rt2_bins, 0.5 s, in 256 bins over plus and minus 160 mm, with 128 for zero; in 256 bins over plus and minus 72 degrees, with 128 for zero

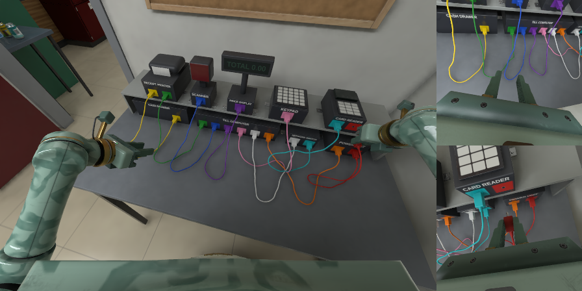R 474 -480 178, 48 -13 -87, -25 -97 0, 18. L 430 232 198, 59 -37 -72, -53 -85 0, 33. Base. Head 0 53. Camera 120 0 628, 60 0 -80, 0 -100 0

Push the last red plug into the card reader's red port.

0 153 120 129 128 127 127 255 128 128 128 128 128 128 178 128 128 128 128 128
